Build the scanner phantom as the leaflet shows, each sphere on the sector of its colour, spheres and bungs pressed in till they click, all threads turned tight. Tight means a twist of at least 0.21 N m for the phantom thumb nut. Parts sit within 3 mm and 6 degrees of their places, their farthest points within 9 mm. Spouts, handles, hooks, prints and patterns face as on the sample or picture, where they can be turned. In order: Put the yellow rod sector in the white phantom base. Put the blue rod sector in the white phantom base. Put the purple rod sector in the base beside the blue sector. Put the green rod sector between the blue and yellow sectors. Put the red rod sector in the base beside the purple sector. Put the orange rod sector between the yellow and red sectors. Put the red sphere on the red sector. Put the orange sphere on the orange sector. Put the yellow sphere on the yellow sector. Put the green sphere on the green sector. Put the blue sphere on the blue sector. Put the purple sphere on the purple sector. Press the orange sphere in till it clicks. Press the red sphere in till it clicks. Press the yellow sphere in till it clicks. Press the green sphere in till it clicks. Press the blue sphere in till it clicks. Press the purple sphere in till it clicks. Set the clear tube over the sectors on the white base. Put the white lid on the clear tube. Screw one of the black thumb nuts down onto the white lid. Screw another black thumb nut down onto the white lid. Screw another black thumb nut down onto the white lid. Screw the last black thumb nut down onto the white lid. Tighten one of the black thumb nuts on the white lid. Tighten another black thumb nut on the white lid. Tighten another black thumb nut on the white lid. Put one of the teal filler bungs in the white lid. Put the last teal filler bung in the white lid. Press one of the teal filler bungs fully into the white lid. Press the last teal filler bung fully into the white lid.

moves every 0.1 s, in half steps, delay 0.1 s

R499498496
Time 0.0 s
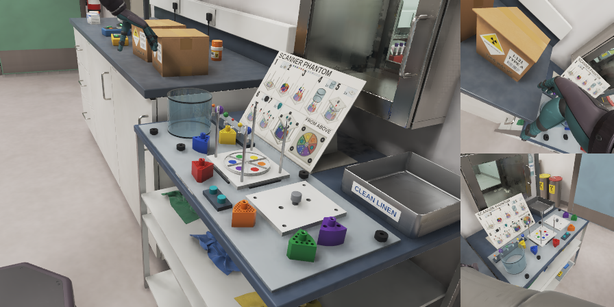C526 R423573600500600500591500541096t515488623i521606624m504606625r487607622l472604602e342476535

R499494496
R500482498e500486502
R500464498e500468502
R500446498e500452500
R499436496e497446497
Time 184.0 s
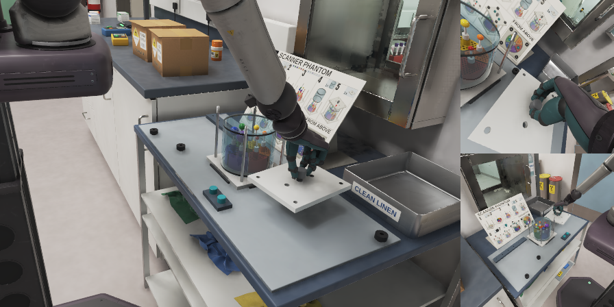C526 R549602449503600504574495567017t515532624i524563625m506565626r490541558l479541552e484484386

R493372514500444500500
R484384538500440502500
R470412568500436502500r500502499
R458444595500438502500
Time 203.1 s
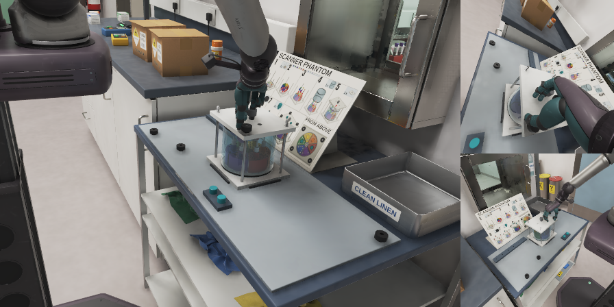C526 R515589481499600505501495600037t523521625i523572625m506573626r490540566l479539560e488480393

R533500493502502498500t491503499
R528500479t490499500
R522500470t490494501m500501500
R507502466500500500500t492490501
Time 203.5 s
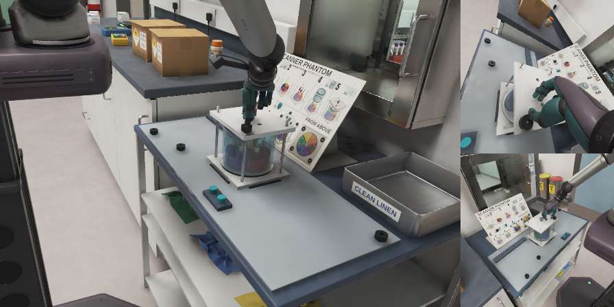C526 R520589480500600506502494600026t514532623i523572625m506572625r490540566l479539560e488482392

R494502464t495487502
R479502470t500486502
R471502480500502500500t503487502
R466500493t506491501
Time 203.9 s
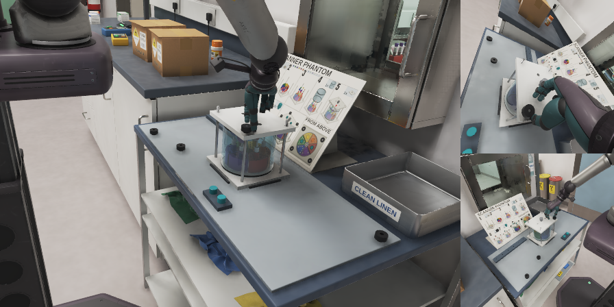C526 R519589475500600506503494600039t507518624i523572625m506572625r490540566l479539560e485482388

R466500505t508496501
R473500516t508501500
R483500524500502500500t505504500
R494498530t503506500
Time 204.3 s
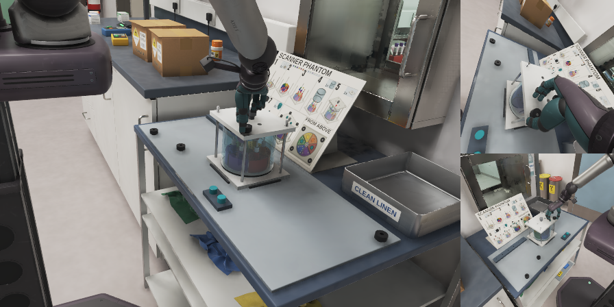C526 R514590477499600506504494600044t516514625i523572625m506572625r490540566l479539560e485480389

R505498530t501506499
R516498525t500508499
R524498517500502500500t497510499
R532498505t494509499
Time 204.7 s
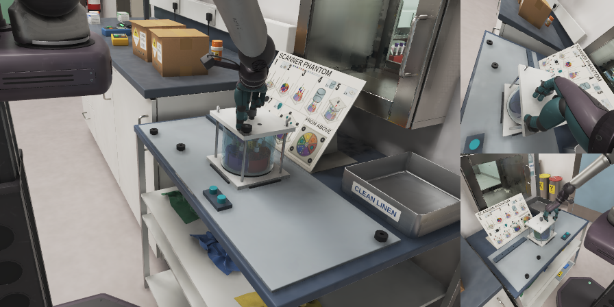C526 R515590481499600506505494600038t523519624i523572625m506572625r490540566l479539560e488480393

R533498493t491506499
R528500479t490501500
R520500471t491496501
R507502466t493492502
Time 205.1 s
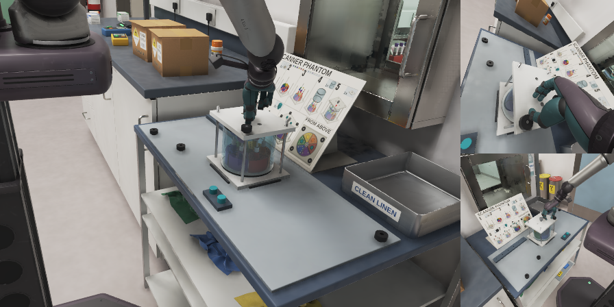C526 R520589480499600505505495600025t515532622i523572625m506572625r490540566l479539560e488481393

R492502465500502500500t495488502
R479502470t499486502
R472500477t503486502
R475500489t506489502
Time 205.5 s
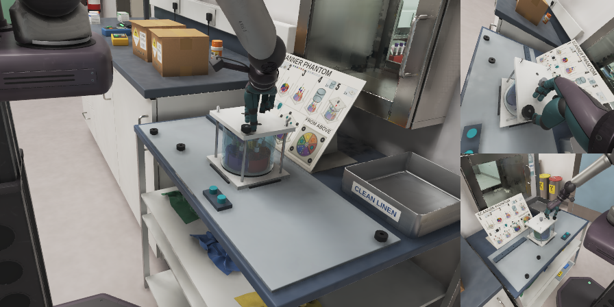C526 R519589475499600505506495600038t506520624i523572625m506572625r490540566l479539560e485481389

Rt509495501
Rt507500500
Rt503505500
Rt501506500
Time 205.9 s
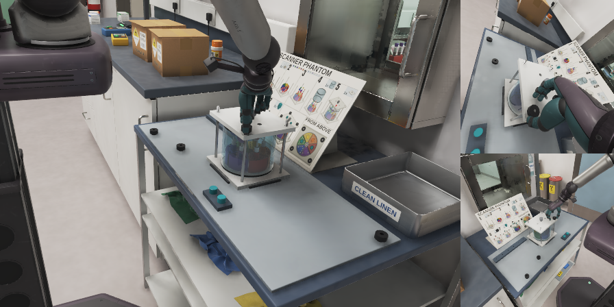C526 R517590474499600505506495600042t515515625i523572625m506572625r490540566l479539560e485481388

Rt500507499
R489498505t500507499
R480498511t500507499
R476498522t501508499
